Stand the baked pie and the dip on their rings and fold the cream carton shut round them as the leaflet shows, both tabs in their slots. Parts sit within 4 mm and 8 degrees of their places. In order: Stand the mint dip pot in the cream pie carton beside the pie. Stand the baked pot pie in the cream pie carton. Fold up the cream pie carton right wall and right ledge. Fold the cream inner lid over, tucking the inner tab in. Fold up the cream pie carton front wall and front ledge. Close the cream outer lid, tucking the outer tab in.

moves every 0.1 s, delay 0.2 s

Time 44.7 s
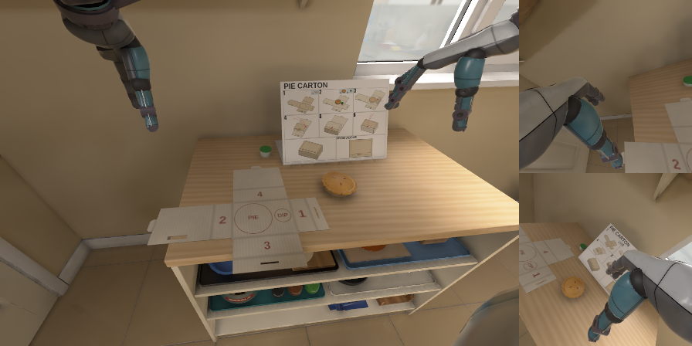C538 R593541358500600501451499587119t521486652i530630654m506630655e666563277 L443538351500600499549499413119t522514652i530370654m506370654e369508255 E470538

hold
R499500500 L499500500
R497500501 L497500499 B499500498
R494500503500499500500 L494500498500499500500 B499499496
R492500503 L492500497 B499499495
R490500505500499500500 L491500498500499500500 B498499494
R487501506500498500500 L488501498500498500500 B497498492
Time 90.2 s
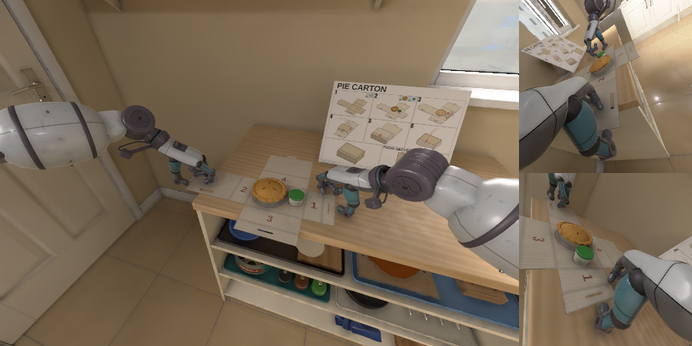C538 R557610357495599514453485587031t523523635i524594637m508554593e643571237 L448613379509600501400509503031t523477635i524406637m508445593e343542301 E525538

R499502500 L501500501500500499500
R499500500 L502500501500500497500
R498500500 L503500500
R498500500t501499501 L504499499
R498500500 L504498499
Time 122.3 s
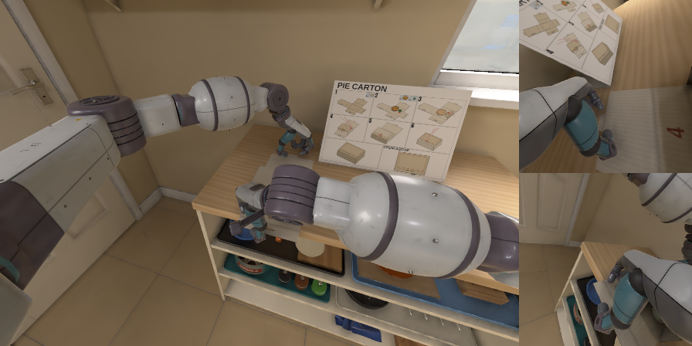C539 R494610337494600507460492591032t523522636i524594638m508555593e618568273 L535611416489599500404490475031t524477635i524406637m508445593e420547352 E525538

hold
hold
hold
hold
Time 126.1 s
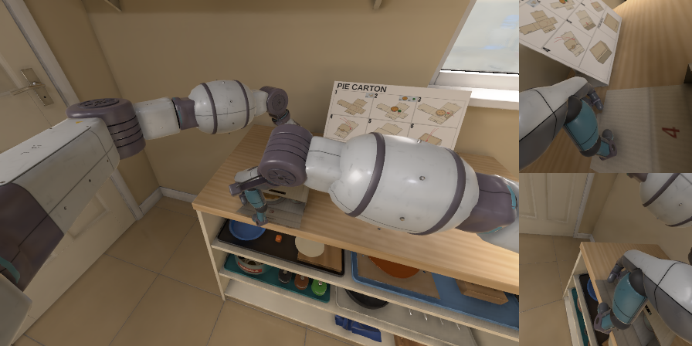C538 R495605340502599490456510589032t524522635i524594637m508555593e614557281 L535612415490599500404490475031t524477635i524406638m508445593e419548352 E525538

R500509498500496500500
R499504500494495497500 Li500501500
R498501502493497496500
R499501502494499497500t499501499
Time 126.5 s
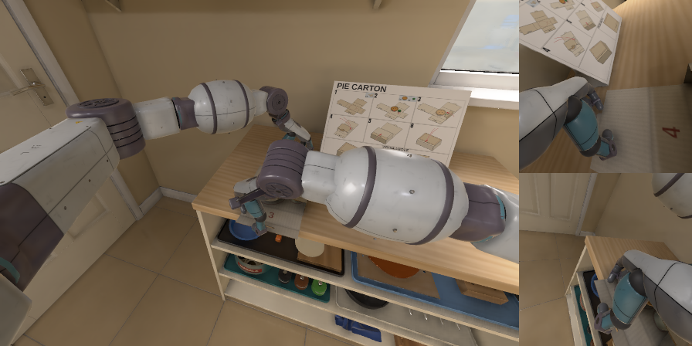C538 R495609339503599489452511587032t524522636i524593637m508555593e613559281 L535612415490599500404490475031t524477635i524406638m508445593e419548352 E525538

hold
Ri500502501
hold
Rt499502498
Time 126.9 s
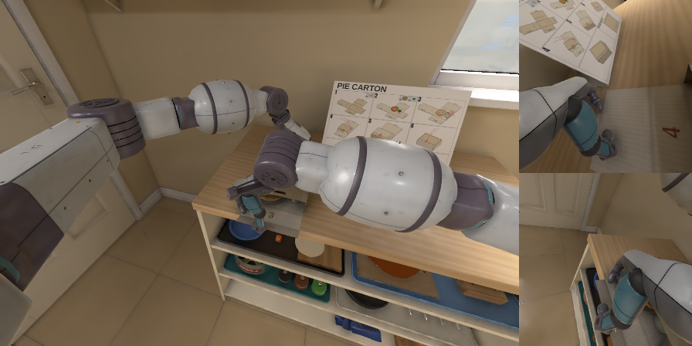C538 R495609340505599484452516586032t523522636i524593637m508555593e611558282 L535612415490599500404490475031t524477635i524406637m508445593e419548352 E525538

hold
L500502499
Ri499502502 L500501498500501500500i499500500
R500502501t500502499
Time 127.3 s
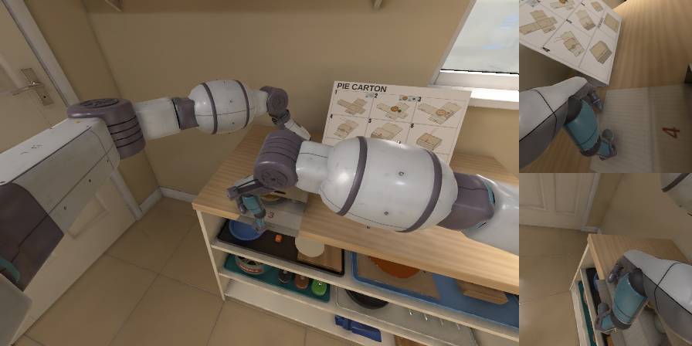C538 R495609339505599484452516586032t523522635i524594637m508555593e612558282 L535612415490599500404490474031t524477635i524406637m508445593e419548352 E525538

L500500499i500500499
L500499499
R500502501499500499500 L500496499
L499484499i500502500
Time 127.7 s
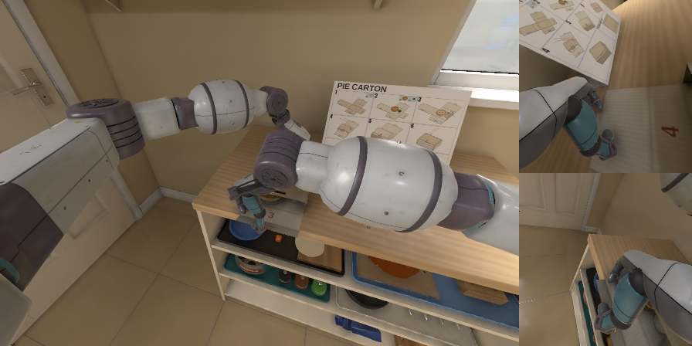C538 R494609340505599484452516586032t524522635i524594637m508555593e612558282 L535612414490599500404490475032t524477635i524405637m508445593e419548352 E525538

L499472497i500503500
Rt499502500 L498466493
L496467490i500503500e492483499
L495469488e490482498
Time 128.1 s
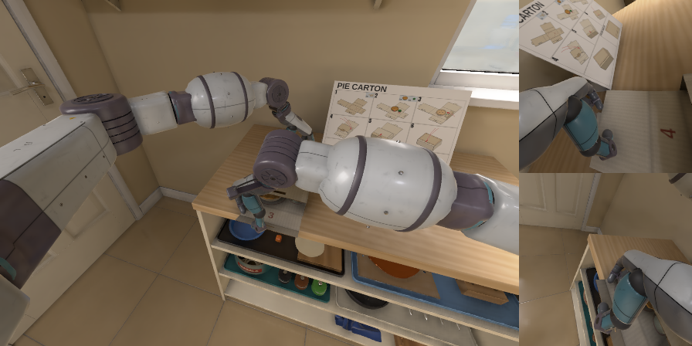C538 R494609340506599484452517586032t524522635i524594637m508555593e611557282 L535601413490599501404490475032t524477635i524405638m508445593e417544352 E525538

L496475489i500504499
L501503504
Ri499503501 L507532521
R501503501 L510542531
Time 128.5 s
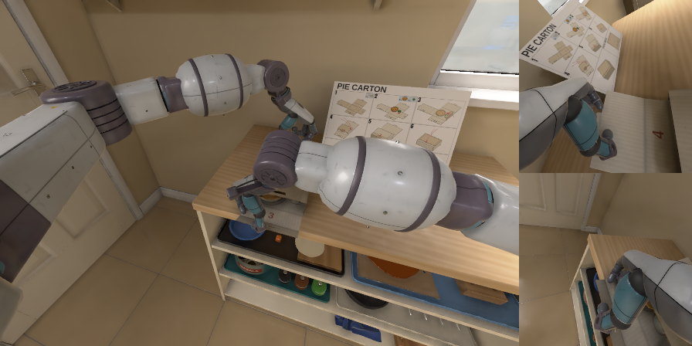C538 R495609340506599484452517586031t523523636i524594638m508555593e612558283 L534593411490599501404490475031t524477635i524407637m508445593e415540352 E525538

L509534531500500501500
L498522524499500505500i500499500e523502504
L488515515498500509500i500498500e519496504
Rt500501499i499503502 L489507509499500507500
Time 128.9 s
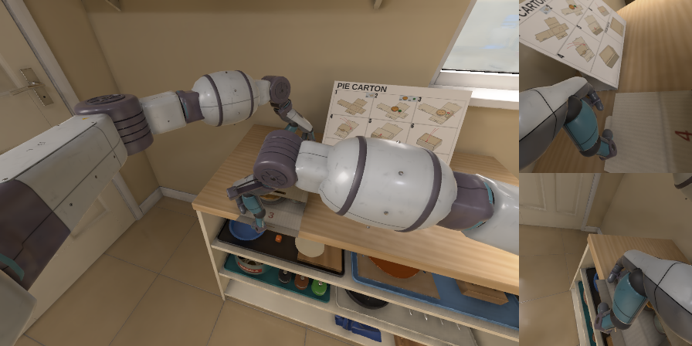C538 R494609339506599484452517586032t524523636i524594637m508555593e611557282 L536607421486599499404486476030t524477635i524408637m508445593e426546353 E525538

hold
hold
hold
hold
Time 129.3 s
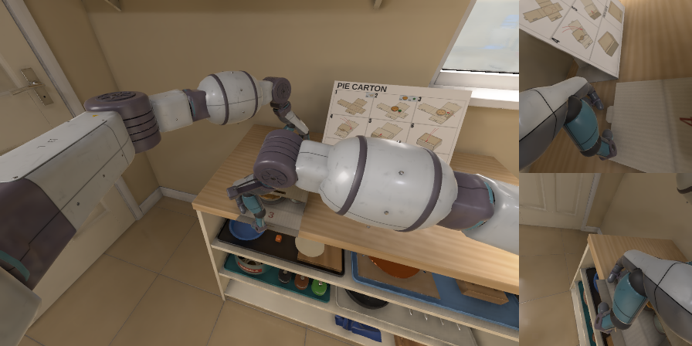C538 R495609340506599484452516586031t523523635i524594637m508555593e612557282 L533609423480598498405480476031t524477635i524406637m508445593e429545354 E525538

L493506500502500495500
L487510500503500491500
L487509500502500492500
L495505498501500495500
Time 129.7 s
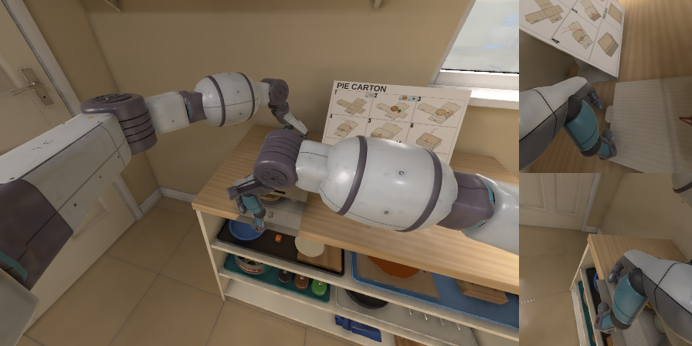C538 R494609340505599484452516586031t523523635i524594637m508555593e611557282 L531611423486599500404487475031t524477635i524406637m508445593e422548353 E525538

L499503496500500497500
L499503495500500497500
Rt500499500 L497502495501500496500i500500501
L497502497502500494500
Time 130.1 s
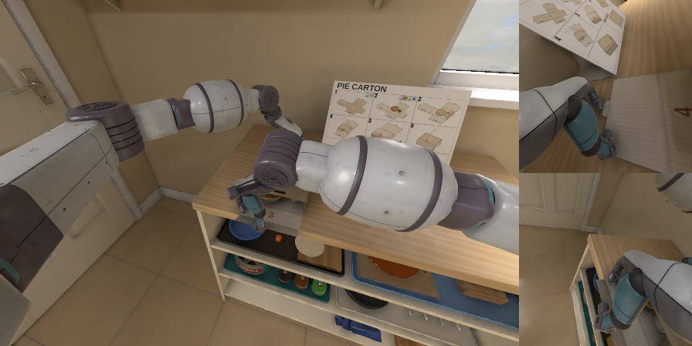C538 R494609340505599484452516586031t524523635i524594637m508555593e611557282 L529612422492600501403493475031t524477635i524406637m508445593e417550352 E525538

L497502498502501492500
L497502499502501490500
L497501498502500490500
L498500498502500491500t500501500
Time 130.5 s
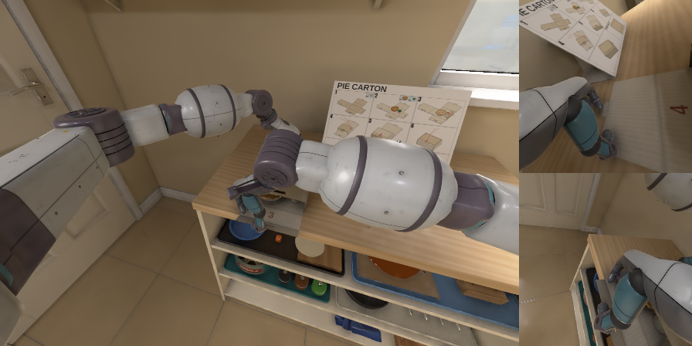C538 R494609340505599484452516586032t524522635i524594637m508555593e611557282 L529612421504600504403504476032t524477635i524404638m508445593e410553349 E525538

L498500497502501492500i500503499
Ri499504501 L497500496502501493500t500501501i500503499
L497501495501500495500t501501501e488502495
L498501495t501501501i501504498
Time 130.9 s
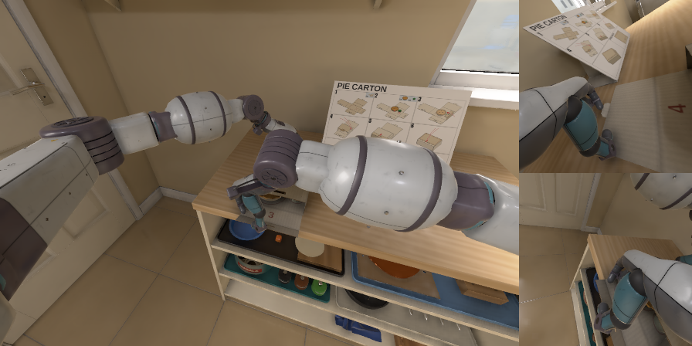C538 R494609340505599484452516586032t524522635i524594637m508555593e611557282 L528611420515599507404516476032t523477635i524404638m508445593e404557347 E525538

L499501494498500504500
L500500495497500510500
L500499496497500513500i500503500
L501498496497500512500
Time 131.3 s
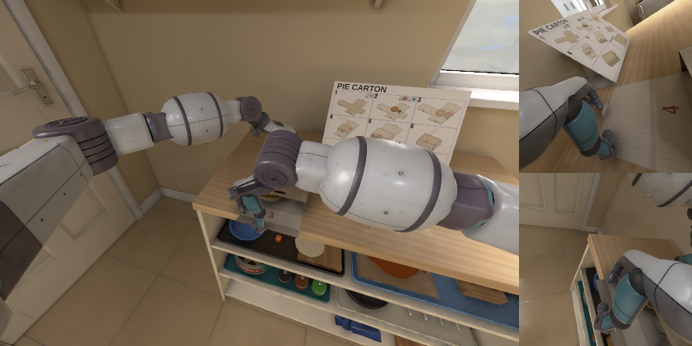C538 R495609340506599484452517586032t524522635i524594637m508555593e612558282 L528611418510599506404512476032t524478636i524407636m508445593e404555347 E525538

L500500496497500511500
Rt499501500 L500502497497500510500
L501502498498500507500
L500504498i500500501
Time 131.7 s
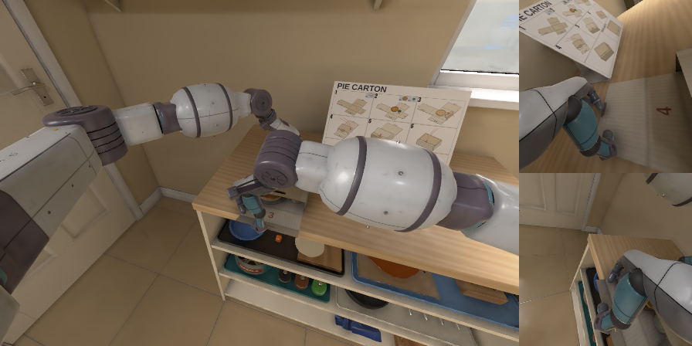C538 R495609340506599484452517586032t524522636i524594637m508555593e611557282 L527611416494600502403495475031t524478636i524408637m508445593e410550350 E525538

Li500499501
Rt499500500 L500500500500500501500
L501493503i500499501
Ri499503502 L503486506i500499501
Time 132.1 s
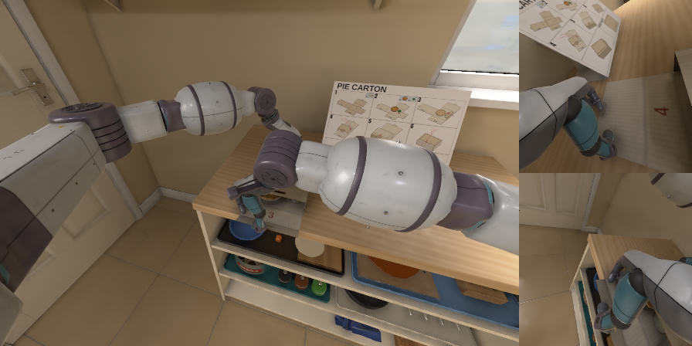C538 R495609340506599484452517586032t524523636i524594637m508555593e612557282 L527611416491600501403492475031t524478636i524408637m508445593e412549350 E525538

L509486509500500499500i500499500e511492504
L515493509500500498500
L519504506501500497500
L519512501501500497500
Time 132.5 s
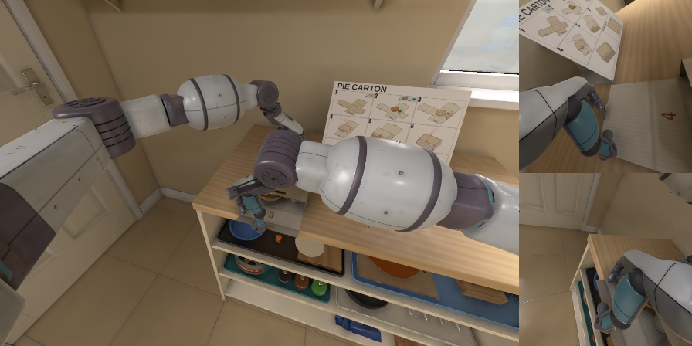C538 R495609340506599484452517586032t524523636i524594637m508555593e612557282 L530607419492600501403493475032t524478636i524407638m508445593e416547352 E525538

L512516496500500501500
L506513494499500505500
Rt499500499 L502506494
L498502494500500500500
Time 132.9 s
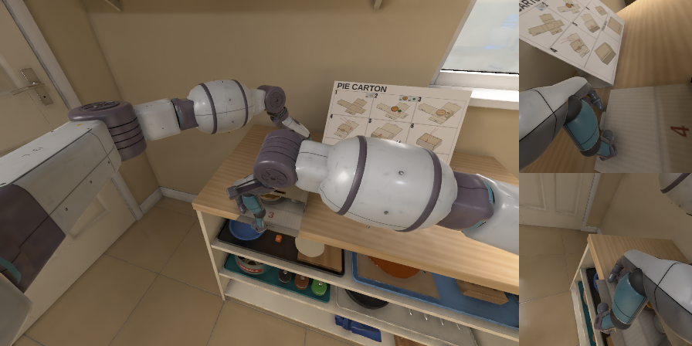C538 R495609340506599484452517586032t524522636i524594637m508555593e612557282 L536612417491600501403491475032t524478636i524406638m508445593e421549352 E525538

L496502496501500497500
L497502497501500497500
L499501499500500498500
hold
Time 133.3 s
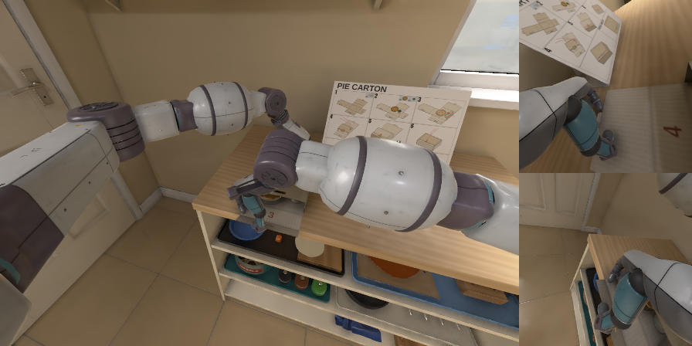C538 R495609340506599484452516586032t524522635i524594637m508555593e612557282 L535612415493600502403494475032t524478636i524406637m508445593e418550352 E525538

hold
hold
L500501500
Lt499500500
Rt499500500 L500502500
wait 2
R500502502502501498500
R500502504504502497500 Li499500500
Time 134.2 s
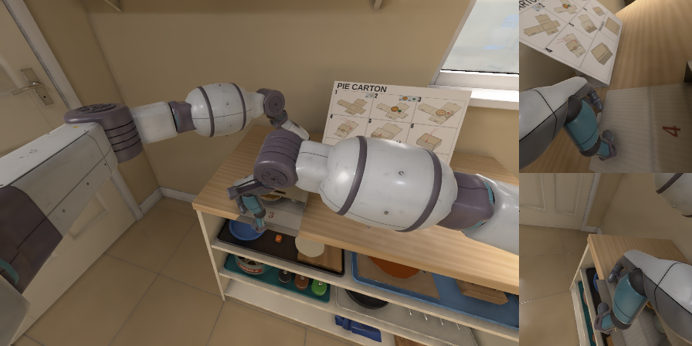C538 R495609340506599484452516586032t524522635i524594637m508555593e612557282 L535612415494600501403494475032t523478636i524406637m508445593e417551352 E525538

R500501504500500495500t500501500
R500500504495497492500
R499499505493493490500
R499499505494491489500i499504501
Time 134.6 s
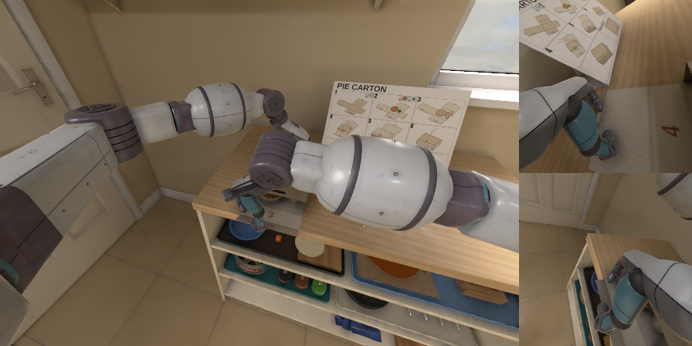C538 R494609341512598485452519586032t524522636i524594638m508555593e608555285 L535612415494600501403494475032t523478636i524406637m508445593e417551352 E525538

R499499505495490489500e481481515
R499499505496489490500e482482513
R500500505497487492500t497502499
R501501505498486494500 Li500501500
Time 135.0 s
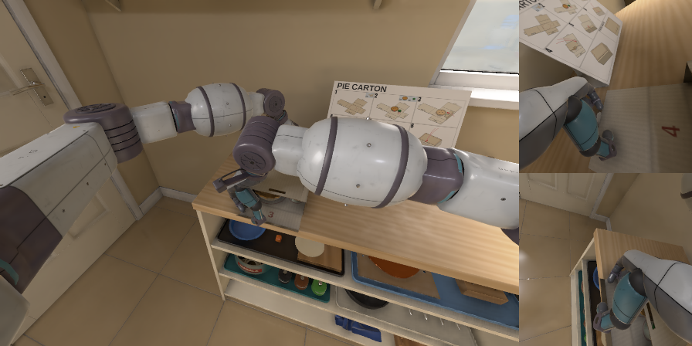C538 R495607342529594481445533577032t525522636i524594638m508555593e601547291 L535612415494600501403494475032t523478636i524406637m508445593e417550352 E525538

R502502505501488497500
R502503504504490500500i500503500
R502504505505489502500t496501500i500501500
R502505505506488503500i500498499
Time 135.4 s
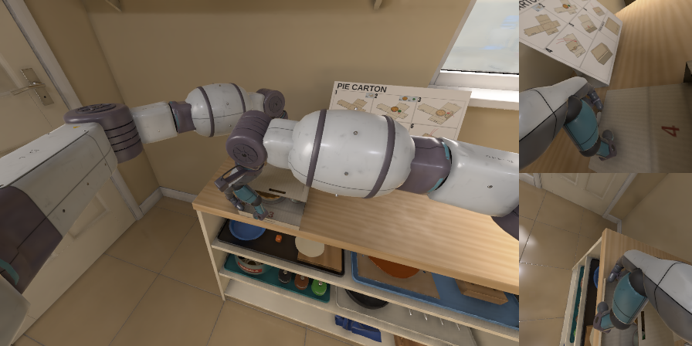C538 R495607344536592488434535567033t525523635i523597638m508555593e600546292 L535612415494600501403495475032t523478636i524405637m508445593e417551352 E525538

R502506505507490505500t497500501i500497499 Li500502500
R500503504507493507500i500497500
R498501503508495510500i500498500e518512487
R498499504508494512500t499500500i500499500
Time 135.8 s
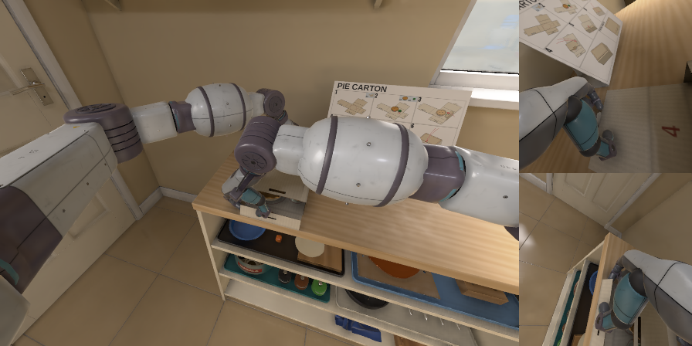C538 R495608346532595501423525559032t522523636i524595637m508555593e604549288 L535612415494600501403495475032t523478636i524406637m508445593e417551352 E525538

R498498502508488513500t500500501
R499499501508482513500t501500500
R501501501506483512500
R503502502504486511500
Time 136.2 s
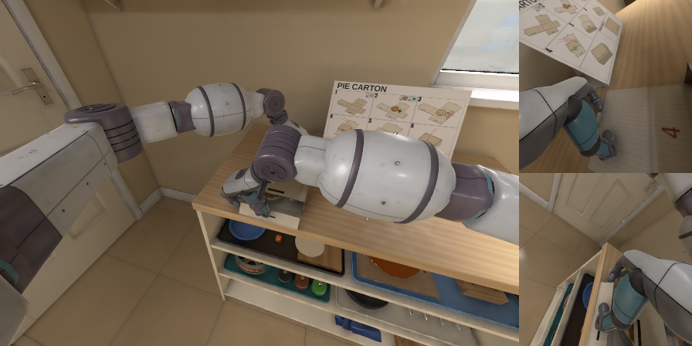C538 R493607347514598516412504547032t523522636i524594637m508555593e613556281 L535612415494600501403495475032t523478636i524406637m508445593e417550352 E525538

R503503503502490510500
R503505504500493510500
R502506504497496507500
R501506504496498504500
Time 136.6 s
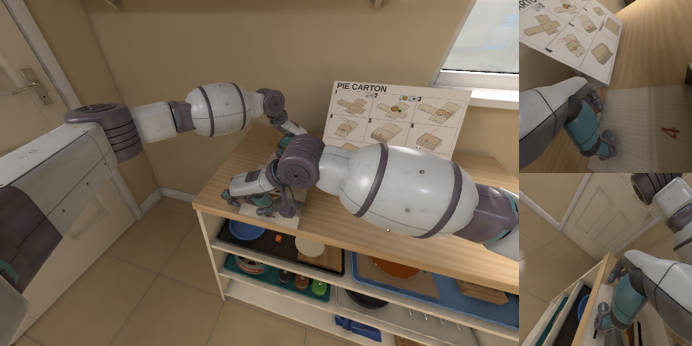C538 R493608348497598521406490532031t524523636i524594637m508555593e619563275 L535612415494600501403495475032t523478636i524406637m508445593e417550352 E525538

R500504503496499502500e499500501
R500502501498500501500
R500495499504501498500t499499501
R498488496510501495500
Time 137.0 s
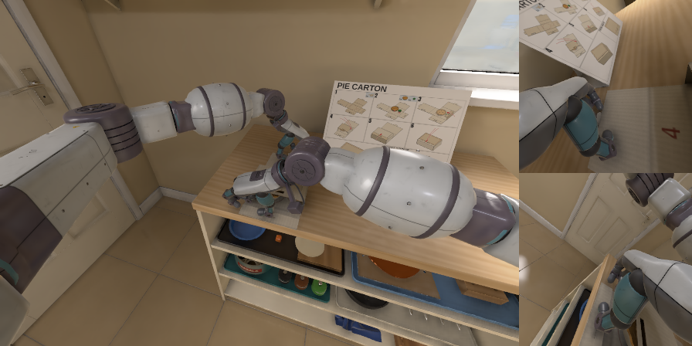C538 R494609349493598516406488531031t524523635i524594637m508555593e619564274 L535612415494600501403495475032t523478636i524406637m508445593e417550352 E525538

R496481490512500493500
R495481485512501492500t500499500
R499490480512502491500
R507502476512503491500t501500500
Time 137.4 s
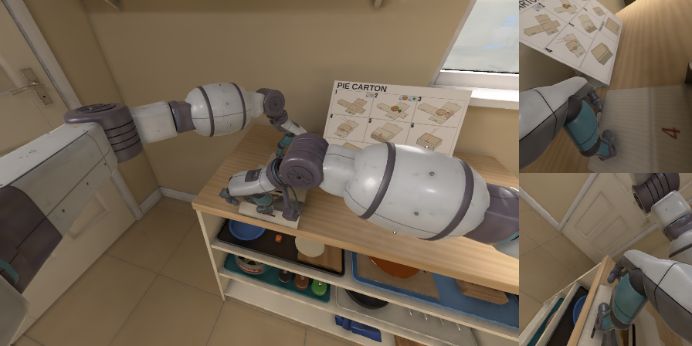C538 R493602345503595531405492531032t523522636i524594637m508555593e620558275 L535612415494600501403495475032t523478636i524406637m508445593e417550351 E525538

R527512477511502493500e523503477
R543517481510501495500e534507463
R534518490506500497500e525510470
R513517498502500499500e509510487 Li500501501
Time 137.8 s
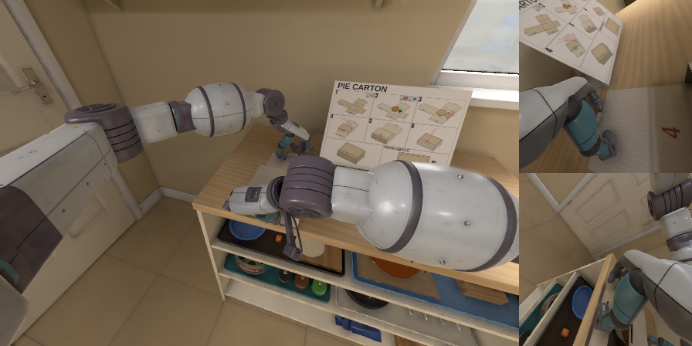C538 R503605337514588546406497533032t524522636i524594637m508555593e628559266 L535612415494600501403495475032t523478636i524406637m508445593e417550351 E525538

R500510503
hold
hold
hold
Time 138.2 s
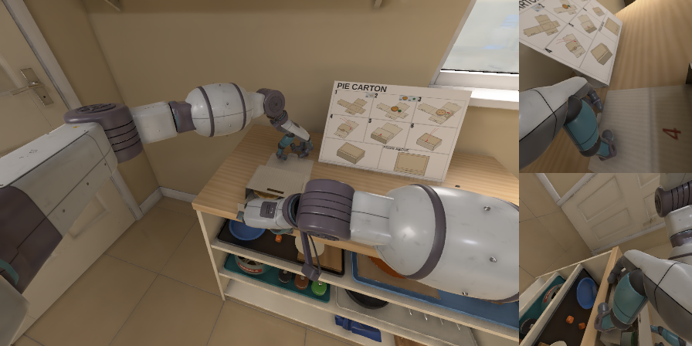C538 R507610336514587548406497533032t524522636i524594637m508555593e630562263 L535612415494600501403495475031t523478636i524407638m508445593e417550351 E525538

R498501504500501500500 L500502500500501500500i500499500
R495501507500502500500 L499502500500502500500
R496501508
R500498507 L500501500500501501500
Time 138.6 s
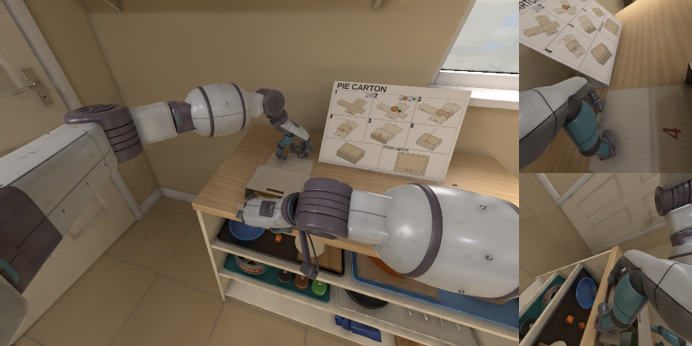C538 R506610338515587548406497534032t524522636i524594637m508555593e629562264 L535612415495600501403495477032t523478636i524407637m508445593e417551351 E525538

R503493506m501500499 L500501500
R503489507t499500499
R504486509
R504484511
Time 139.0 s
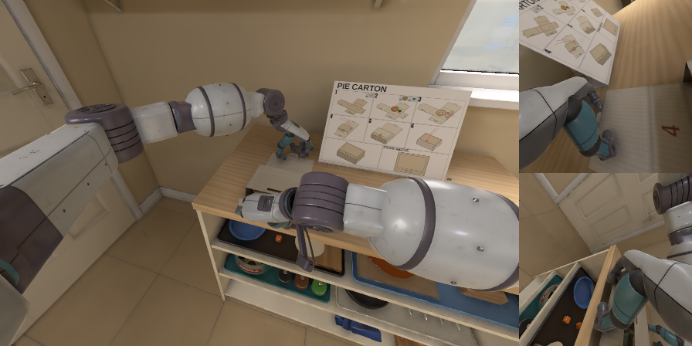C538 R506607340515587548406498535032t525522636i524594637m509555593e628560265 L535612415494600502403494477032t523478636i524405637m508445593e417551352 E525538

R505484513499500501500t499500500 Li500501500
R506486514
R506489513500500500500
R505493512
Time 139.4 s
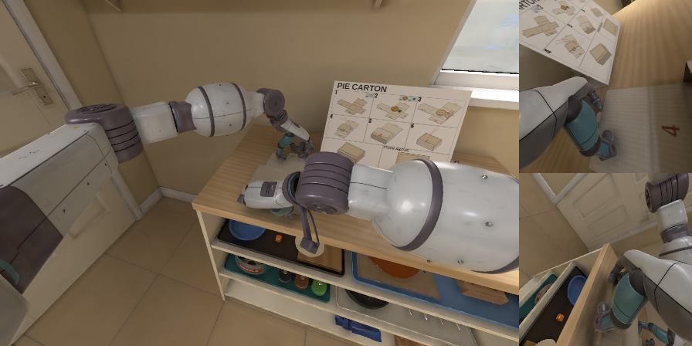C538 R508601345515587547406497535032t524522635i524594637m509555593e629556266 L535612415494600501403494477032t523478636i524406637m508445593e417551351 E525538

R503496510e500493502 L500501499500500502500
R503498509t499500501 L500500498499500503500e503493501
R503498507 L500498498
R502499505 L500494499
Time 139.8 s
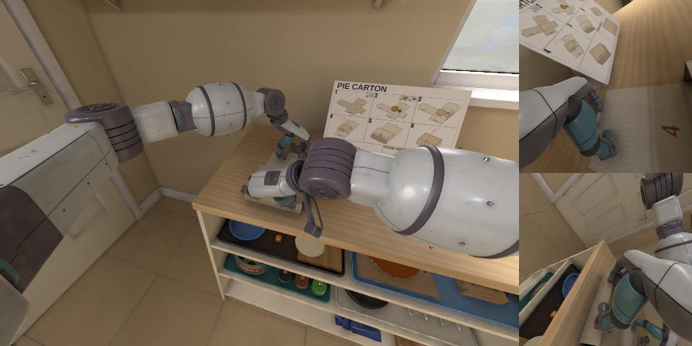C538 R510599349515587547406497535032t524522635i524594637m509555593e628553267 L535612415492600501403492477032t523478636i524405637m508445593e418549352 E525538

Rt499500500 L500487499500500502500i500502500
L500478498499500504500
L499469494
L497463489e494481500
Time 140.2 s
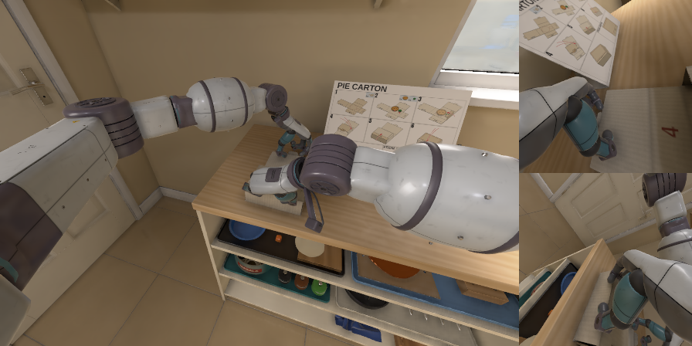C538 R510598351515587547406497535032t524522636i524594637m509555593e628552267 L535607414489599500403489477032t523478636i524405638m508445593e419546352 E525538

L494463485e488481498
L493464481i500503499e486483497
L491466477e482484495
Rt499499499 L490468473499502501500
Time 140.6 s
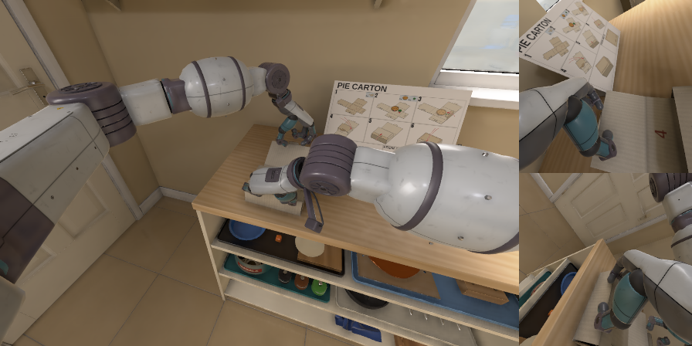C538 R510598350515587547406497535031t524523636i524594637m509555593e628552267 L533591408488599500403488477032t523478636i524405638m508445593e414538351 E525538

L489470473498508503500
Ri500501500 L489475473495515505500
L488480473493519506500
L488486472492521506500
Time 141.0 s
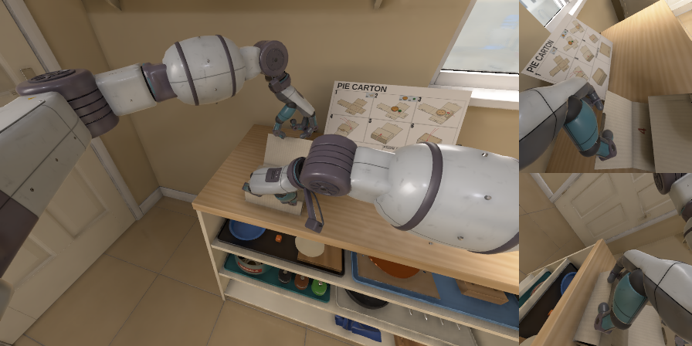C538 R510598351515587547406497535032t523522635i524594637m509555593e628552267 L528578397485599500402485488031t523478636i524407637m508445593e409534350 E525538

Rt500500501 L489492473491522504500e504498501
L490497474490521503500e504500501
L490503476489520501500i500499500
L490508477488518499500
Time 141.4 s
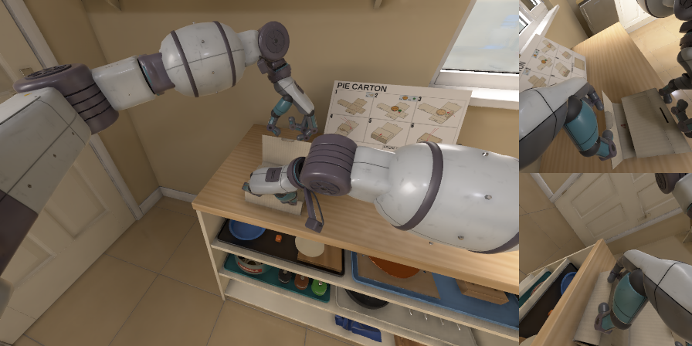C538 R510598350515587547406497535032t523522636i524594637m509555593e628552267 L522574385478597495404480520031t523478636i524408637m508445593e410532350 E525538

L489515478486512496500
L488520478486505492500
L486521476493498488500e462521486
Rt501500500 L485519474502494487500i500499500e449513479
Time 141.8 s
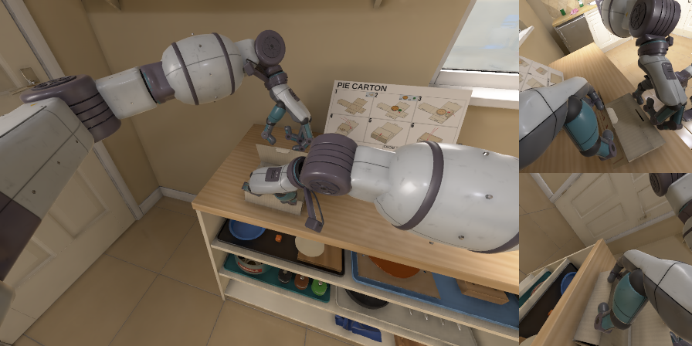C538 R510598350515587547406497535032t524522636i524594637m509555593e628552267 L518579374482597482409491540032t523478636i524407637m508445593e406540349 E525538

Ri500499500 L488516478504495491500
L492515484
L496515489
Rt499500500 L497515491
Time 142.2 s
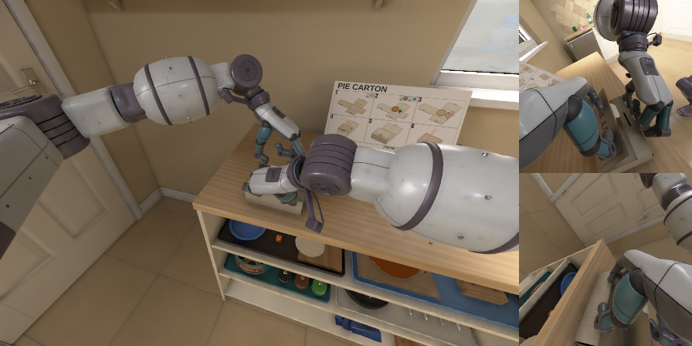C538 R510598351515587547406497535032t524522636i524594637m509555593e629552267 L514586365496599484406502535032t523478636i524406637m508445593e391545343 E525538

L497514491t501500499
L497512492
L498508495
L499504498
